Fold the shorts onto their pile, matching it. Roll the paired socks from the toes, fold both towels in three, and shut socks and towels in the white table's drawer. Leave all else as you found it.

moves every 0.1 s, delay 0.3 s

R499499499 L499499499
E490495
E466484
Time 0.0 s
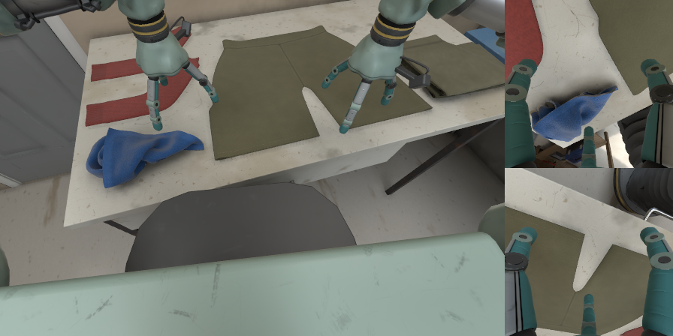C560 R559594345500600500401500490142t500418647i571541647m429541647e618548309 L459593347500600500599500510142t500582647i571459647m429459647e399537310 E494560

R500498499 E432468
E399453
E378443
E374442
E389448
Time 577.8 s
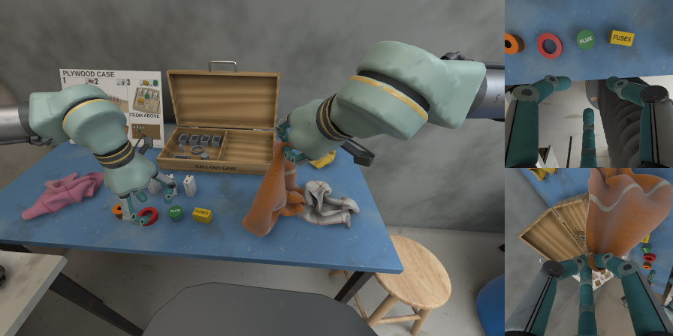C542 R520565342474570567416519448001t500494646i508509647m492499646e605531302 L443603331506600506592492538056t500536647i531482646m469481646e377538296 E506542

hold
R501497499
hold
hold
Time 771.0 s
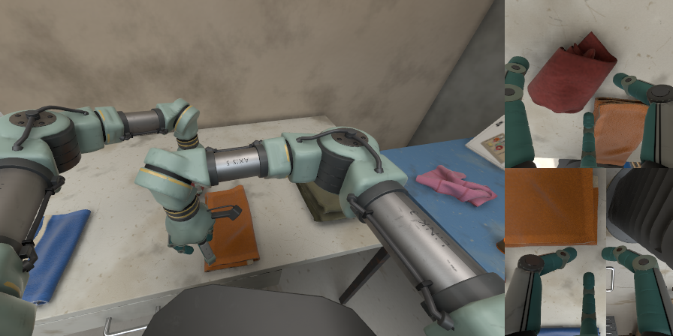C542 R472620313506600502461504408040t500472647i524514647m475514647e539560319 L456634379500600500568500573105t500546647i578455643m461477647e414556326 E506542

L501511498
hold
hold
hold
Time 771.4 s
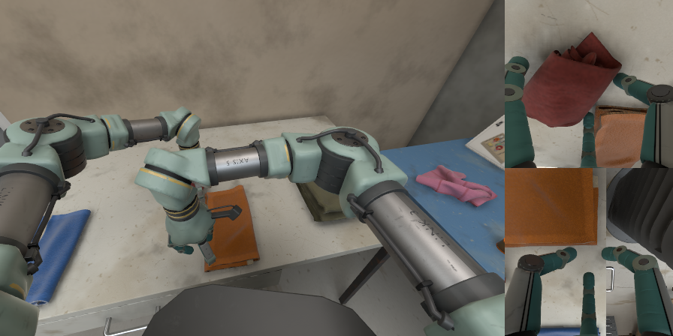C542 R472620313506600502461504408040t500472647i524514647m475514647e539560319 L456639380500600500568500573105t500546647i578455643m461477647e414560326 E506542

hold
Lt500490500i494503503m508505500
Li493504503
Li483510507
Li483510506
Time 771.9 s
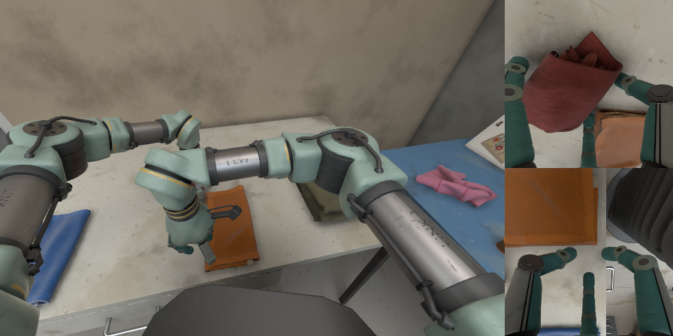C542 R472620313506600502461504408040t500472647i524514647m475514647e539560319 L456640379500600500568500573102t500544647i577455644m462478647e414560326 E506542

Li482510505
Li482511504
Li482511502
Li482511501
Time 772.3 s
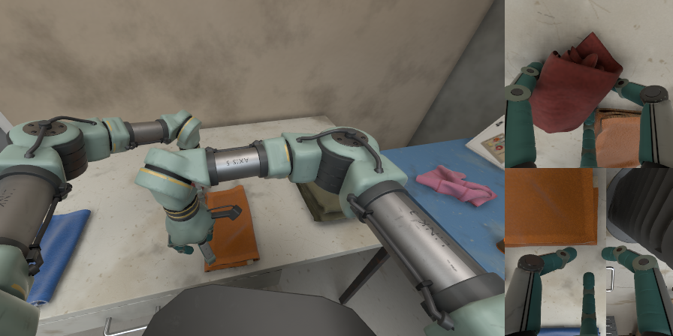C542 R472620313506600502461504408040t500472647i524514647m475514647e539560319 L456640379500600500568500573080t500536647i561465650m468482647e414560326 E506542

Li482511500
Li482510499
Li482510498
Li483510497
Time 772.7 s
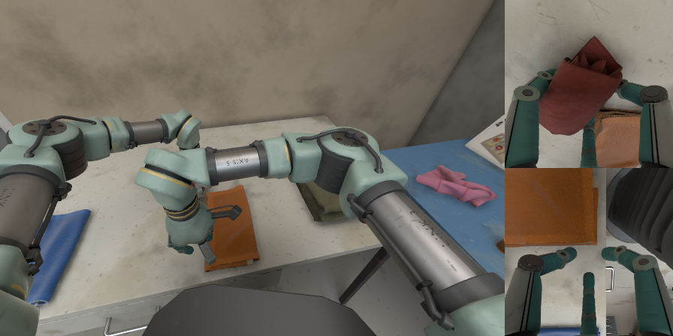C542 R472620314506600502461504408040t500472647i524514647m475514647e539560319 L456640380500600500568500573066t500536647i544475652m468482647e414560326 E506542

Li488507497
hold
Li494504498
Li495503498
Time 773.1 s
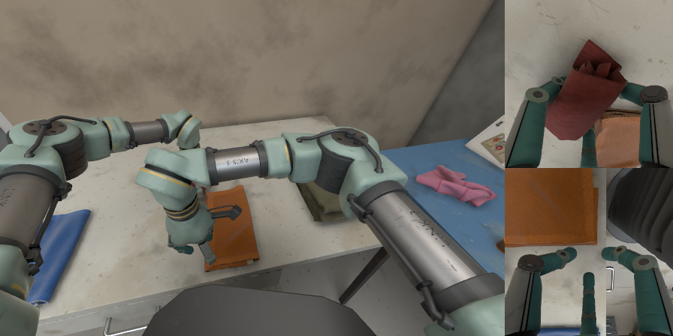C542 R472620313506600502461504408040t500472647i524514647m475514647e539560319 L456640379500600500568500573051t500536647i524486650m468482647e414560326 E506542

hold
hold
Lt500498500i495503497
Lt500494500i499500497m506503500
Li502498498
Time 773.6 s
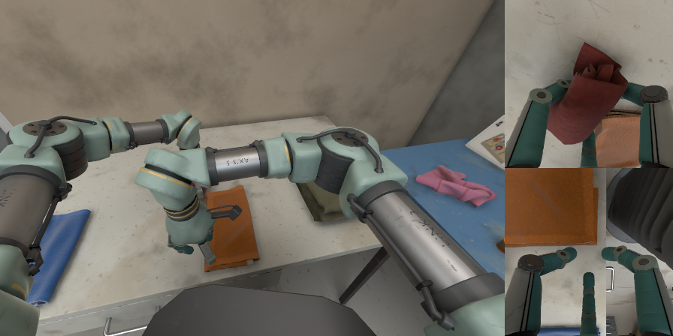C542 R472620313506600502461504408040t500472647i524514647m475514647e539560319 L456640379500600500568500573047t500536647i519489648m468482647e414560326 E506542

Li504497500
Li504498500
hold
Li501500500
hold
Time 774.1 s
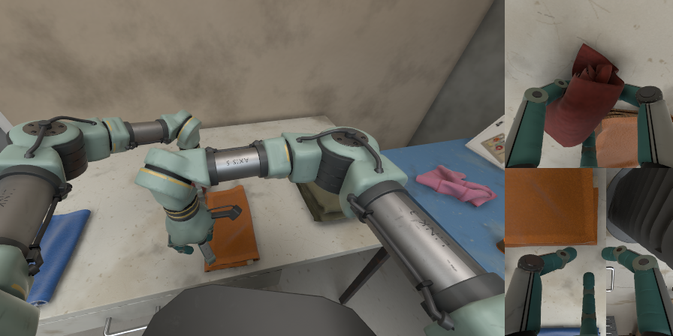C542 R472620313506600502461504408040t500472647i524514647m475514647e539560319 L456640379500600500568500573043t500531647i522487646m473484647e414560326 E506542

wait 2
L500496499
L500494499
L501490499
L501488499
L501485499
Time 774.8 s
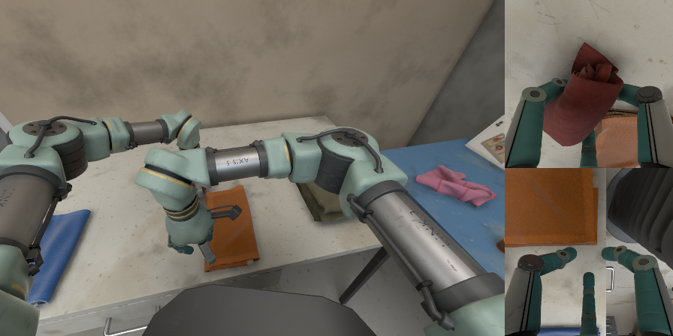C542 R472620313506600502461504408040t500472647i524514647m475514647e539560319 L456640379500600500568500573043t500531647i524486647m473485647e414560326 E506542

L501484498
L500483497
L499481496
L497479494
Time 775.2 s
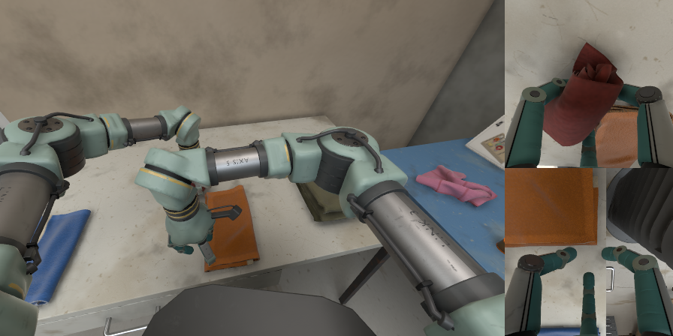C542 R472620313506600502461504408040t500472647i524514647m475514647e539560319 L456636379500600500568500573043t500530647i524486647m474485647e414558326 E506542

L496477491
L495475489
L494475488
L494475488
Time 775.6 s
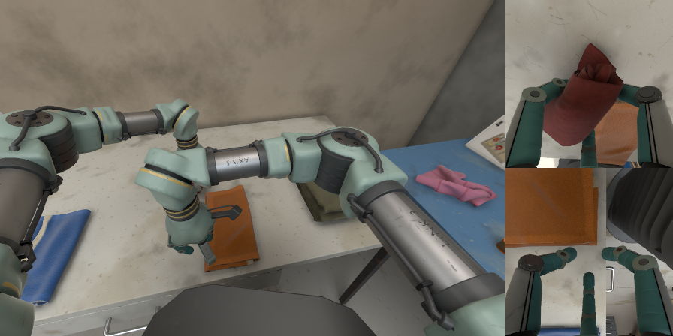C542 R472620313506600502461504408040t500472647i524514647m475514647e539560319 L455631378500600500568500573043t500530647i524486647m474485647e412554325 E506542

L494477488
L495480489
L496484491
hold
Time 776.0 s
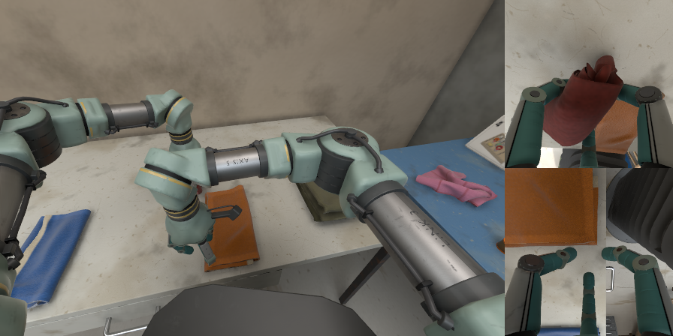C542 R472620313506600502461504408040t500472647i524514647m475514647e539560319 L453624375500600500568500573043t500530647i524486647m474485647e408550323 E506542

L499494496
L500497497
hold
hold
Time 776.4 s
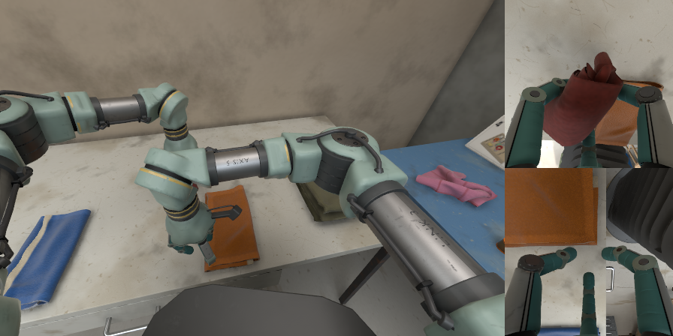C542 R472620313506600502461504408040t500472647i524514647m475514647e539560319 L452620373500600500568500573043t500530647i524486647m474485647e405547322 E506542

hold
hold
hold
hold
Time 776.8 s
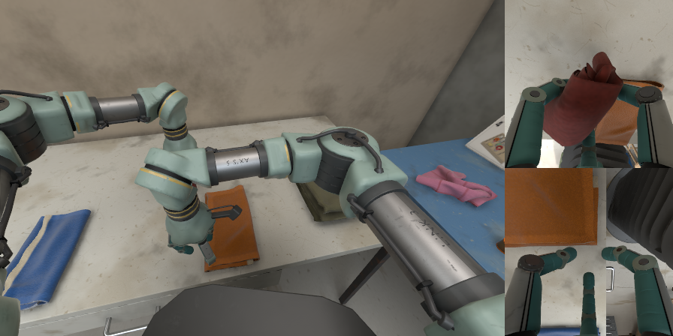C542 R472620313506600502461504408040t500472647i524514647m475514647e539560319 L452620373500600500568500573043t500530647i524486647m474485647e405547322 E506542

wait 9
B498500501
B496501501
B495502502
B494502502
B493502503
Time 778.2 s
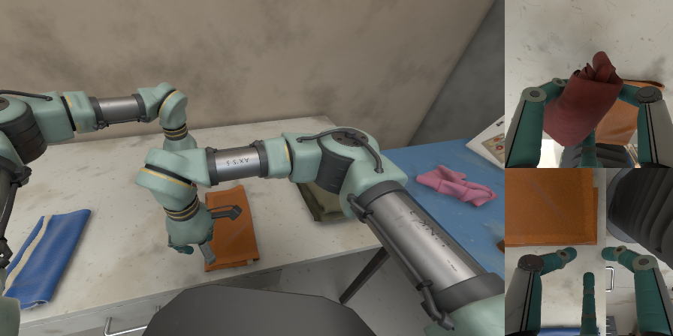C542 R472620313505600502461504408040t500472647i524514647m475514647e539560319 L452620373500600500568500573043t500530647i524486647m474485647e405547321 E506542

B492503503
B492503504
B491503504
B490503505
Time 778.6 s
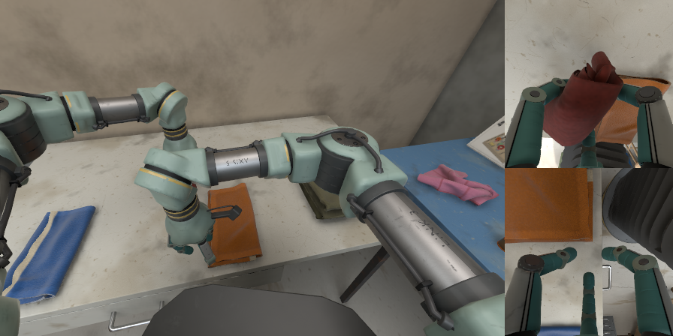C542 R472620313506600502461504408040t500472647i524514647m475514647e539560319 L452620373500600500568500573043t500530647i524486647m474485647e405547321 E506542

B490503504
B490503505
B489504505
B489504505
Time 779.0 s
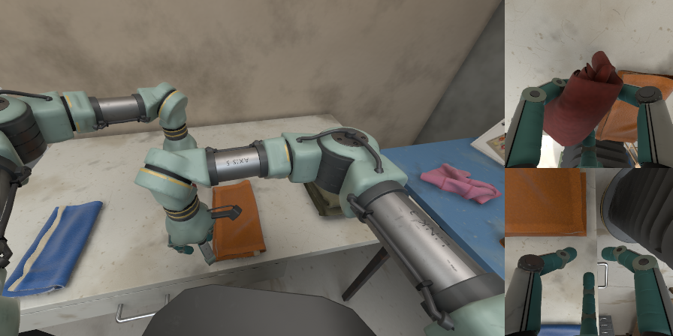C542 R472620313506600502461504408040t500472647i524514647m475514647e539560319 L452620373500600500568500573043t500530647i524486647m474485647e405547322 E506542

B490504504
B490503504
B491503504
B491503504
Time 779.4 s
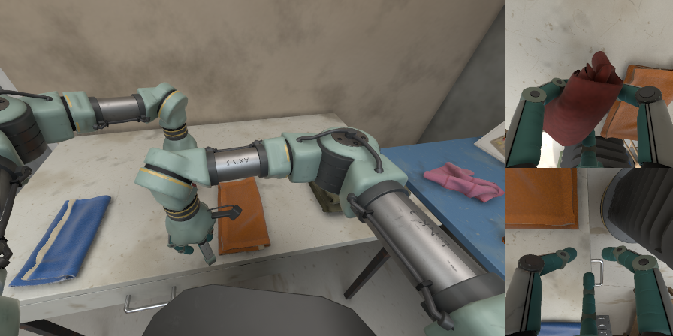C542 R472620313506600502461504408040t500472647i524514647m475514647e539560320 L452620373500600500568500573043t500530647i524486647m474485647e406547322 E506542

B492503503
B493502503
B494502503
B495502502
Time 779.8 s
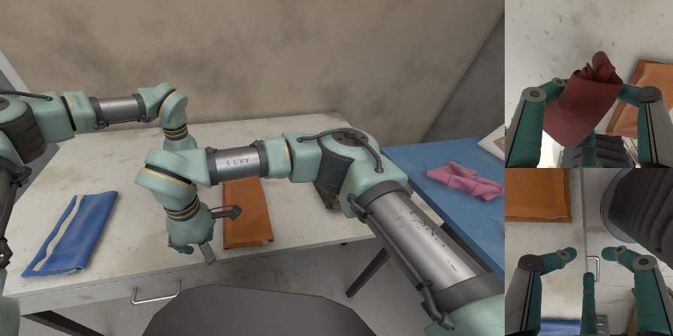C542 R472620314506600502461504408040t500472647i524514647m475514647e539560319 L452620373500600500568500573043t500530647i524486647m474485647e405547322 E506542

B496501501
hold
B499500501
B496502502
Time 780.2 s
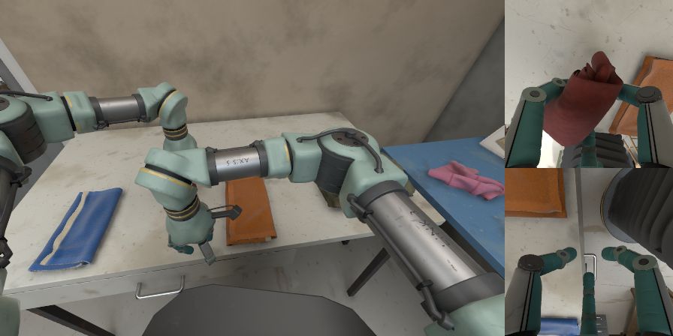C542 R473620314506600502461504408040t500472647i524514647m475514647e539560319 L452620373500600500568500573043t500530647i524486647m474485647e406547322 E506542

B489504505
R500498497500500500500 B478507509
B468510514
B458514518
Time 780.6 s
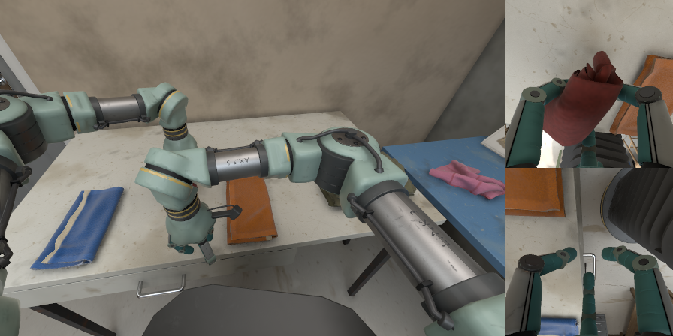C542 R472620313505600502461504408040t500472647i524514647m475514647e538560318 L452620372500600499568501573043t500530647i524486647m474485647e404547320 E506542

B451516521
B444518524
B439519527
B435520528
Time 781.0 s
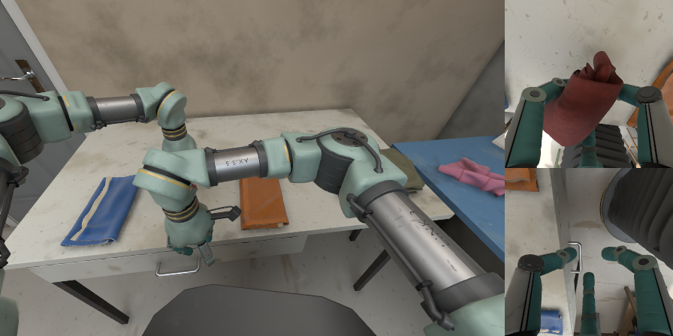C542 R472620312505600502461504408040t500472647i524514647m475514647e540560320 L451620372500600500568500573043t500530647i524486647m474485647e406547323 E506542

B432521529
B431522530
B432521529
B435520528
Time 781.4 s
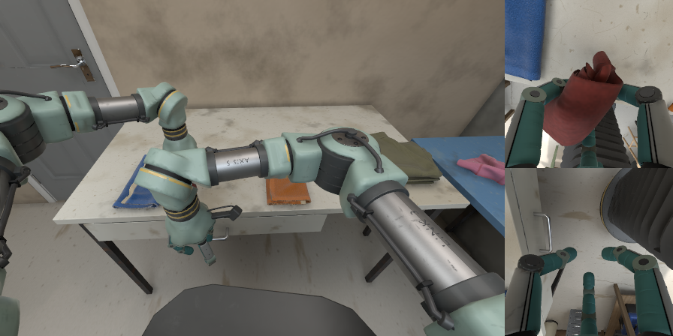C542 R473620313505600502461504408040t500472647i524514647m475514647e539560319 L452620373500600500568500573043t500530647i524486647m474485647e405547321 E506542

B439519526
B445518524
B452515521
B461512517
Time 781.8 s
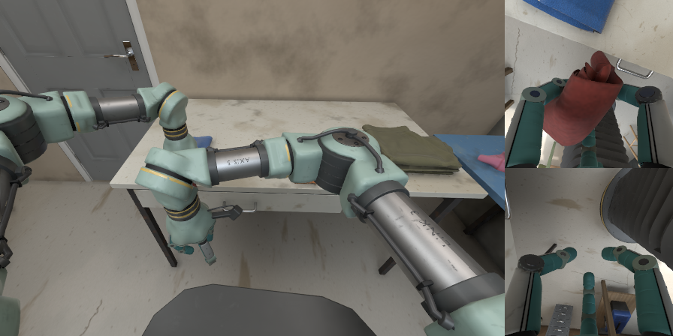C542 R473620314506600502461504408040t500472647i524514647m475514647e540560320 L452620373500600500568500573043t500530647i524486647m474485647e406547322 E506542

B470510513
B479507509
B489504505
hold
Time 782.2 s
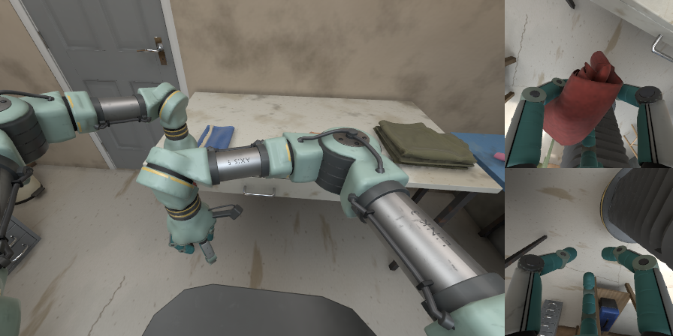C542 R473620314506600502461504408040t500472647i524514647m475514647e540560321 L453620374500600500568500573043t500530647i524486647m474485647e407548323 E506542

hold
hold
hold
hold
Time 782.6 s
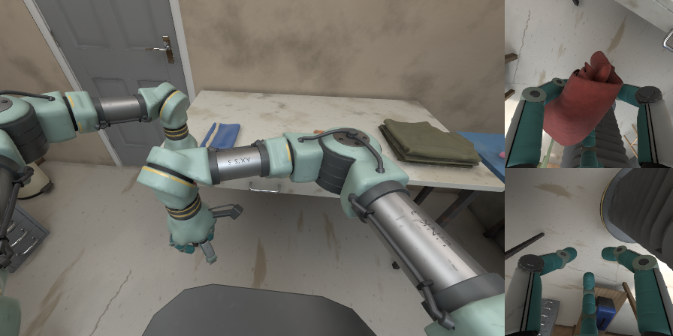C542 R473620314505600502461504408040t500472647i524514647m475514647e540560319 L452620373500600500568500573043t500530647i524486647m474485647e406547322 E506542

hold
hold
hold
hold
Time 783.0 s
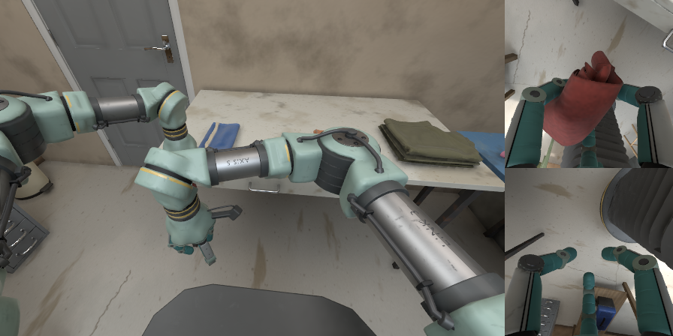C542 R473620313506600502461504408040t500472647i524514647m475514647e539560319 L452620373500600500568500573043t500530647i524486647m474485647e405547322 E506542

hold
hold
hold
hold
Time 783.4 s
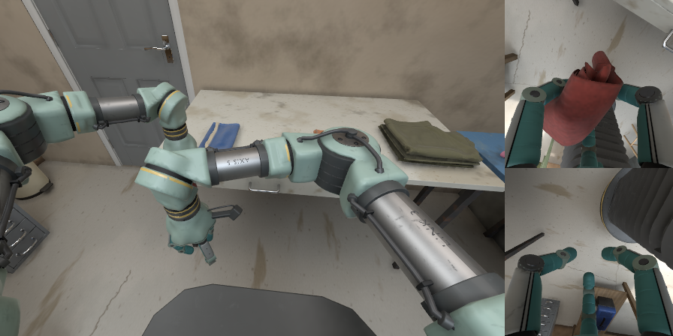C542 R473620313505600502461504408040t500472647i524514647m475514647e539560319 L452620373500600500568500573043t500530647i524486647m474485647e405547321 E506542

R501499499
R501503499e500505500 L501503499e502506501
R501511499e500513500 L501511499e502514501
R501521499e500523500 L501521499e503523502
R501528499e500529500 L501528499e503529502
R501530499e500531500 L501530499e503531502
R501527499e500529500 L501527498e502530501
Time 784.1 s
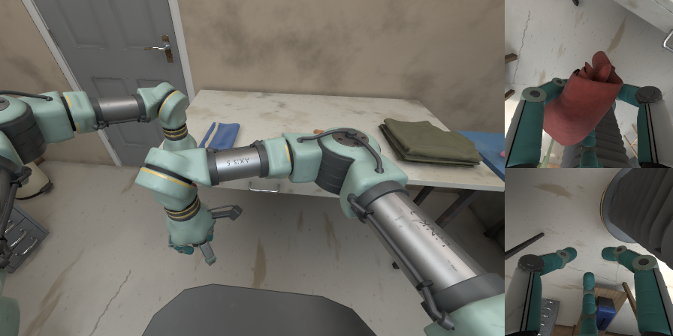C542 R473620313505600502461504408040t500472647i524514647m475514647e539561319 L452620373500600500568500573043t500530647i524486647m474485647e405548322 E506542

R501519499e500522500 L501518498e502524501
hold
hold
hold
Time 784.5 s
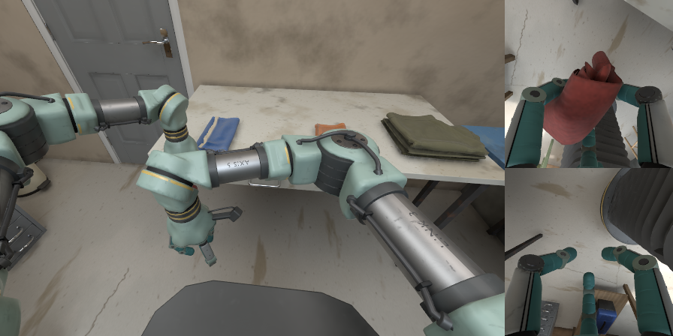C542 R473621313506600502461504408040t500472647i524514647m475514647e539562319 L452621373500600500568500573043t500530647i524486647m474485647e405549322 E506542

hold
hold
hold
hold
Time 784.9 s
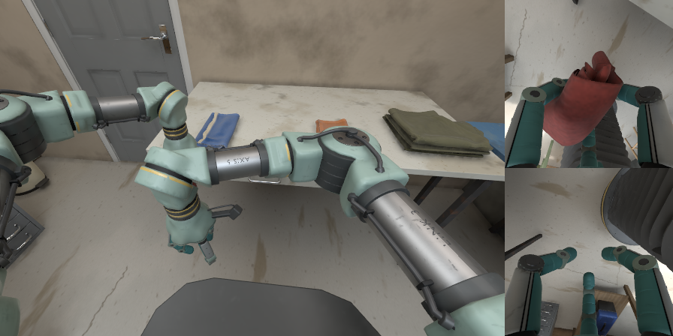C542 R473620313505600502461504408040t500472647i524514647m475514647e539560319 L452620373500600500568500573043t500530647i524486647m474485647e405547322 E506542

hold
E493498
E481494
E473491
E477492
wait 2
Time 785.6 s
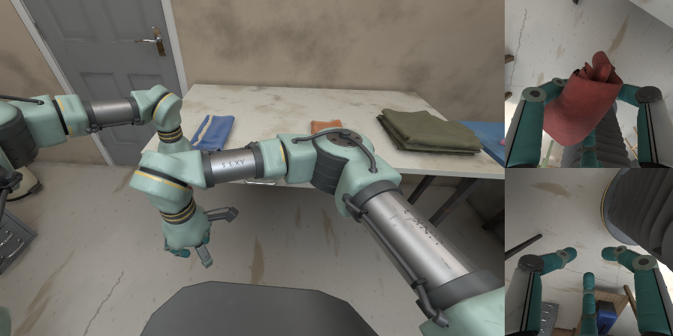C541 R468620312505600502467504406040t500472647i524514647m475514647e534560321 L444620370500600500564500577043t500530647i524486647m474485647e401547316 E503541

hold
hold
hold
hold
R505499504501497500500t500498500i502501500m499501499 L499497499
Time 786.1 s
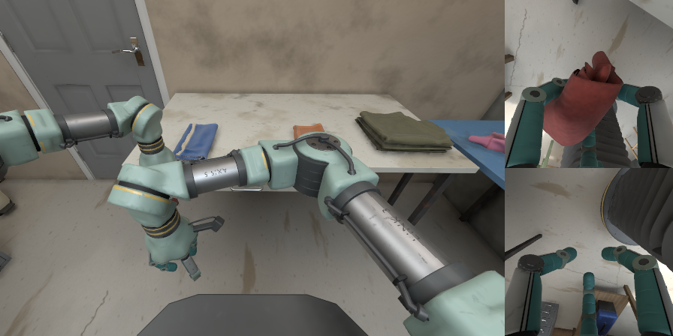C540 R464620310505600502471504404040t500472647i524514647m475514647e530561322 L438620367500600500560500580043t500530647i524486647m474485647e397548311 E500540

R509499510502493500500 L497495499
R515500517504489499500t500498500 L494493499
R519500522505485499500 L492491499
R522500527506482499500 L491490498
R524501531507480499500 L490488498
R525501534507479499500 L489487498
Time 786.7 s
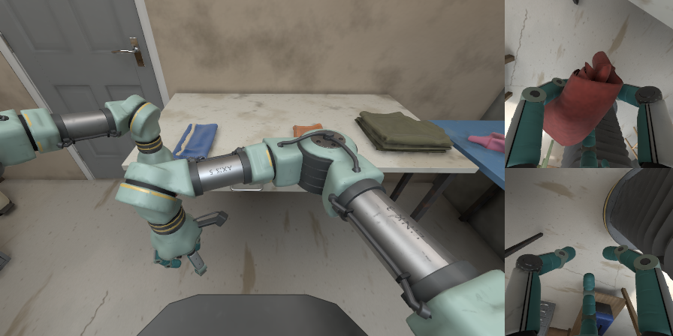C540 R468621314506600506480507402044t500470647i526515647m475515646e533559323 L436619367500600500560500580043t500530647i524486647m474485647e396547310 E500540

R526501536508478499500 L488486498
R526502538508477499500 L486486498
R526502539508476498500 L486485499
R524502539508477498500 L486485499
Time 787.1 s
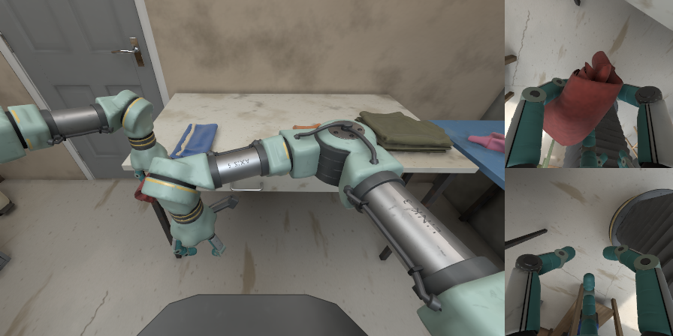C540 R475621325505599514502514401044t500470647i526515647m475515646e542555325 L433616367500600500560500580043t500530647i524486647m474485647e394545309 E500540

R522502539508478498500 L486485498
R519503539508479497500 L486485498
R517504540508480495500 L486485498
R515506542509480493500 L487486499
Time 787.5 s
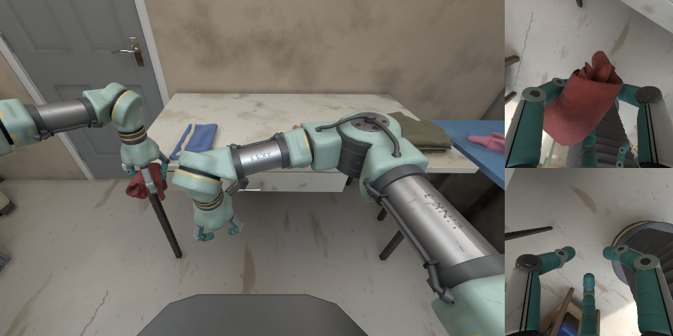C540 R482622337502597523527522406044t500470647i526515647m475515646e550552326 L428612367500600500560500580043t500530647i524486647m474485647e392543307 E500540

R515507545510480491500 L488488498
R515509547510479491500 L490489498
R515510549511479491500 L492490498
R514511550511479491500 L494491499
